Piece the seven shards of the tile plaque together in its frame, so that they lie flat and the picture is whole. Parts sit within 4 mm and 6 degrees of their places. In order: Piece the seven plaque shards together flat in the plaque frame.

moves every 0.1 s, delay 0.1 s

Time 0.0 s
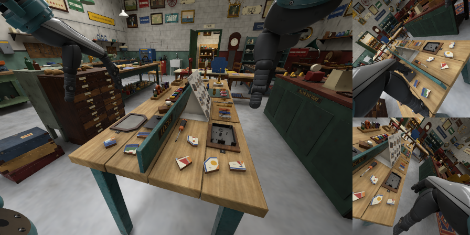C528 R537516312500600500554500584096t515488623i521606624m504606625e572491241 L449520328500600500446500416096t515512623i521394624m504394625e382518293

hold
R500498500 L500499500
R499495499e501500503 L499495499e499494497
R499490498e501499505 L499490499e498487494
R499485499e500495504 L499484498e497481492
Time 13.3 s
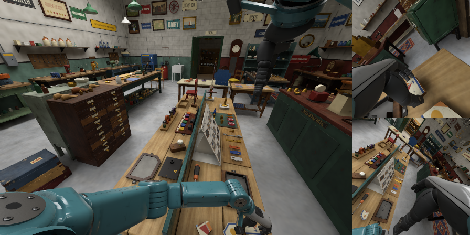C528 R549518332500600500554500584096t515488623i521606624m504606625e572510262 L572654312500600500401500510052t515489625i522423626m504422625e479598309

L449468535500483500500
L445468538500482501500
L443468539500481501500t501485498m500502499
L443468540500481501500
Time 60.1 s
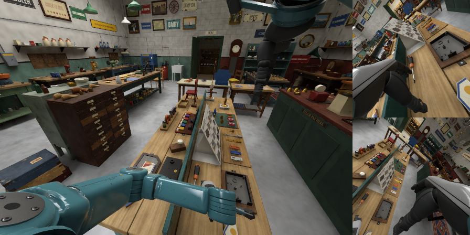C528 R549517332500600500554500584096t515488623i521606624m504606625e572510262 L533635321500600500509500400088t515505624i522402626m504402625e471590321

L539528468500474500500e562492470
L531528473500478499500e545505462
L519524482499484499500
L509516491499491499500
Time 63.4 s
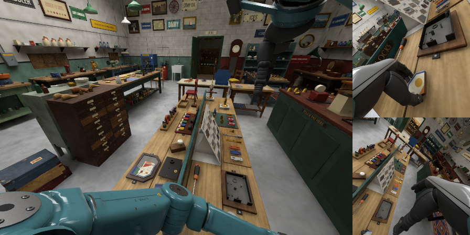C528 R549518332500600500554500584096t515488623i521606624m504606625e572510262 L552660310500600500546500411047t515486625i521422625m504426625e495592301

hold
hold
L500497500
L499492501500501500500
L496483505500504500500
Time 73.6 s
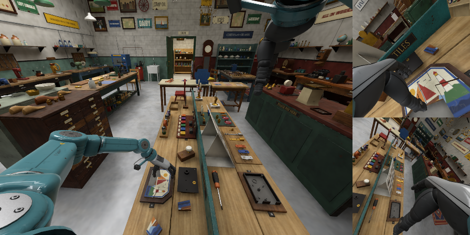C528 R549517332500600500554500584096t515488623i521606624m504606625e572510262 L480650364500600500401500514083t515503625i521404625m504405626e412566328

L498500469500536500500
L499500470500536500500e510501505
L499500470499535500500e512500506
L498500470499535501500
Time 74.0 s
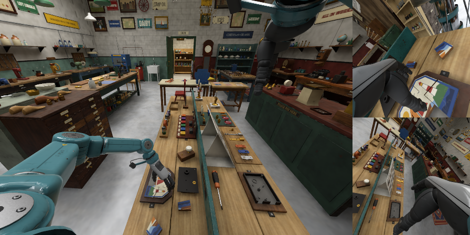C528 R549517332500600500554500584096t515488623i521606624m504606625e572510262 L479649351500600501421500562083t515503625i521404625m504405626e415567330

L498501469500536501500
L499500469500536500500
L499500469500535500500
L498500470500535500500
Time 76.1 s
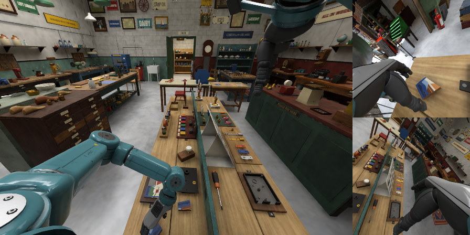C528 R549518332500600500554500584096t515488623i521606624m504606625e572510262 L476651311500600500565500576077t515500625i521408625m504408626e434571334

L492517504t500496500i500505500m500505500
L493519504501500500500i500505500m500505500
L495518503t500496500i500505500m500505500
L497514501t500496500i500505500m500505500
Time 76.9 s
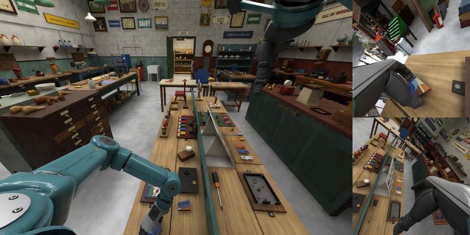C528 R549518332500600500554500584096t515488623i521606624m504606625e572510262 L473660313500600501565499576059t515492625i521419625m504419626e433575333

Lt500496500i500505500m500506500
Lt500496500i500505500m500506500
Lt500496500i500505500m500506500
Lt500501500i500505500m500501500
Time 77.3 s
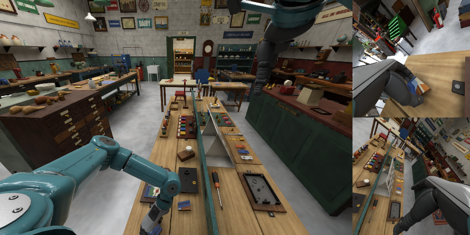C528 R549518332500600500554500584096t515488623i521606624m504606625e572510262 L473660313500600501565499576049t515489625i521425625m504425626e434575333

Lt500496499i500502499m500501499
Lt500490499i500504499m500502499
Lt501484499i500506499m500504499
Lt501486499i500507499m500505499
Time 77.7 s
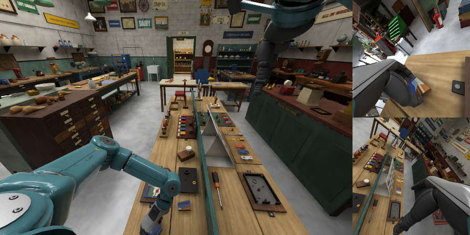C528 R549518332500600500554500584096t515488623i521606624m504606625e572510262 L473660313500600501565499576047t515487624i521425625m504426625e433575333

Lt501486499i500510499m500507499
hold
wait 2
L500493503500496500500
L499486506500491500500
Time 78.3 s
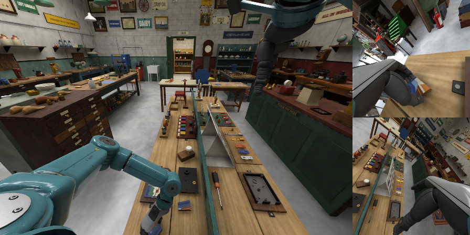C528 R549518332500600500554500584096t515488623i521606624m504606625e572510262 L473660313500600500565500576046t515488625i521426626m504427626e433575333

L498478512500481500500
L498474518500472500500
L498481521500466500500
L498492522500465500500e478489496
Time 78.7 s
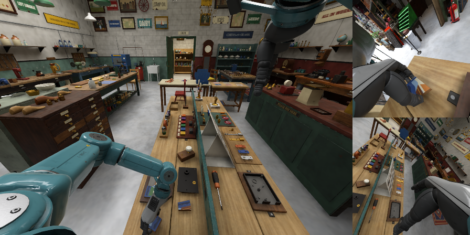C528 R549518332500600500554500584096t515488623i521606624m504606625e572510262 L473652317500600501544499590046t515488625i521426626m504427626e426570333

L498498522499464500500e480492495
L498499523500464500500e480494494
L497500523500465500500e480495492
L497500522500465500500e481495492
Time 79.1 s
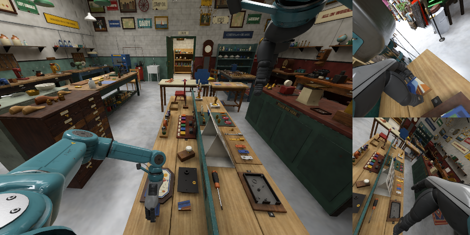C528 R549518332500600500554500584096t515488623i521606624m504606625e572510262 L472649326499600500493500600046t515488625i521426626m504427626e417566330

L497500522500465499500e482495492
L498500522501465499500
L498500522501465500500
L498500522500465500500
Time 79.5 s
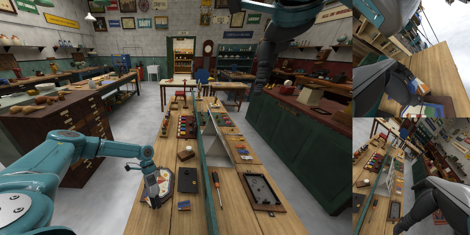C528 R549518332500600500554500584096t515488623i521606624m504606625e572510262 L471650336500600500445500583046t515488625i521426626m504427626e410564327

L497500522500464500500
L497500522500464500500
L498500522500465500500
L498500522501465500500
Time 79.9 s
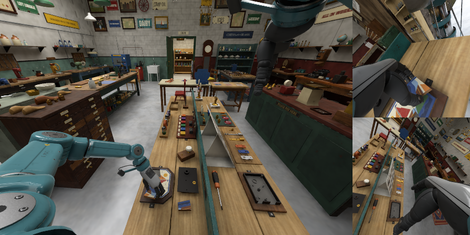C528 R549518332500600500554500584096t515488623i521606624m504606625e572510262 L469650347499600499408500538046t515488625i521426626m504427626e402562322

L498500522501465500500
L498499521500465499500e493490497
L498499520500468499500
L498500519501470500500
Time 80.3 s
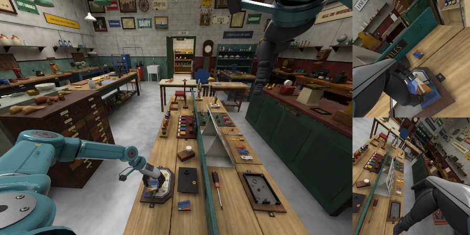C528 R549517332500600500554500584096t515488623i521606624m504606625e572510262 L468650356500600499401500489046t515488625i521426626m504427626e399559321

L498500517500472501500
L499499515500474500500
L499499515500476499500e498505497
L499500516500474500500e497510495
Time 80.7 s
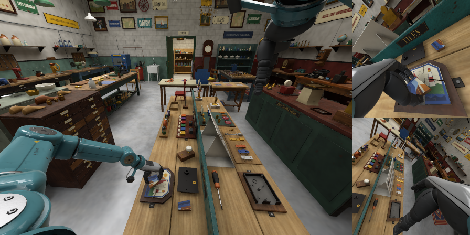C528 R549517332500600500554500584096t515488623i521606624m504606625e572510262 L468650362499600500410499456046t515488625i521426626m504427626e399557321

L497500519500469500500e499512496
L498499522501466500500
L498499523501464500500
L498501523501464500500
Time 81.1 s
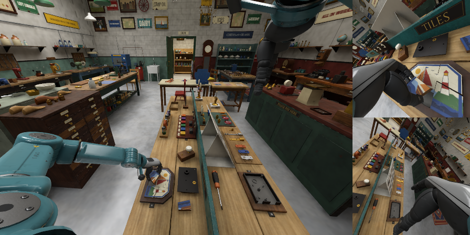C528 R549517332500600500554500584096t515488623i521606624m504606625e572510262 L467650369500600499436499423046t515488625i521426626m504427626e399562320

L498505523501465500500
L498508519500470500500
L499507512500480500500
L499504506500489500500
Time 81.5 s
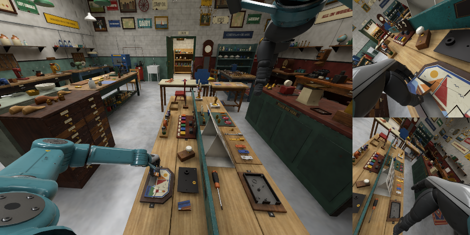C528 R549518332500600500554500584096t515488623i521606624m504606625e572510262 L466651378500600500480500402046t515488625i521426626m504427626e405569322

hold
hold
hold
hold
hold
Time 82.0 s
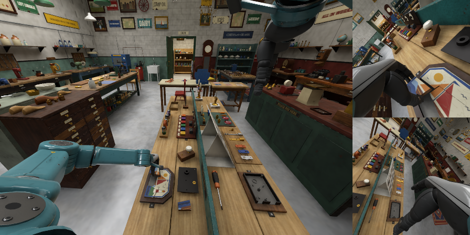C528 R549517332500600500554500584096t515488623i521606624m504606625e572510262 L466653380500600500489500401046t515488625i521426626m504427626e407571323

L500500500
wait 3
L502501500503500500500
L503501501505500500500
L502502500504500499500
L500504500
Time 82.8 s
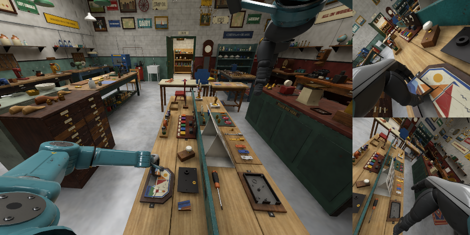C528 R549518332500600500554500584096t515488623i521606624m504606625e572510262 L467653380500600503489503401046t515488625i521426626m504427626e407571323

L500506500
L500505500
L500505500
L500506500
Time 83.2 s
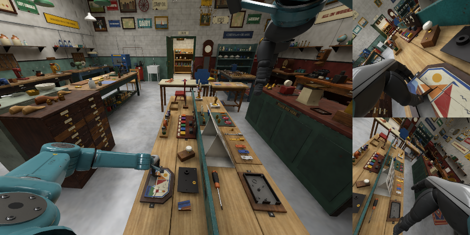C528 R549518332500600500554500584096t515488623i521606624m504606625e572510262 L467655380501600505489505401046t515488625i521426626m504427626e407573322

L500506500
L500506500
L500504501
hold
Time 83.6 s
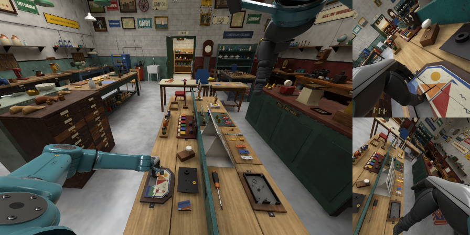C528 R549517332500600500554500584096t515488623i521606624m504606625e572510262 L467657380501600505489505401046t515488625i521426626m504427626e408574322

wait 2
Lt500491499i499505499m501503499
Lt500498500i500501500m500501500
Lt500501500i500499500m500499500
L500499500t500501500i500498500m500498500
L500491500498500501500t500502500i500498500m500497500
L502483499496502501500t500502500i500497500m500497500
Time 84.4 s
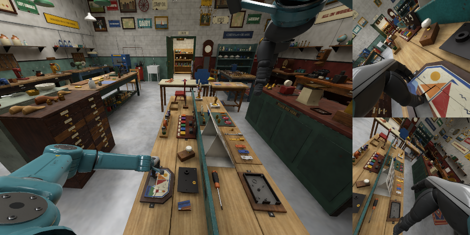C528 R549518332500600500554500584096t515488623i521606624m504606625e572510262 L467658381501600505489505401050t515490625i521425626m504425626e408574322

L506478495497511501500t500506500i500490500m500490500
L511479489498520500500t500510500i500486500m500486500
L514487485499528500500t500507500
L518496482499533500500t500502499m500494499e495488501
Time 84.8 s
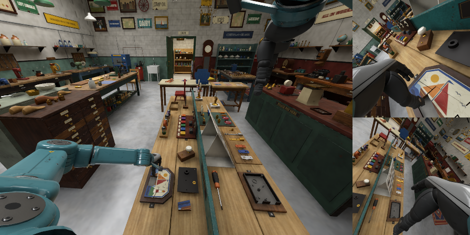C528 R549518332500600500554500584096t515488623i521606624m504606625e572510262 L469650378500600501475501403064t515495625i521416626m504416626e405569323

L519500481499535500500
L519500481500536500500t500498500
L519500480500536500500
L519500480499535500500
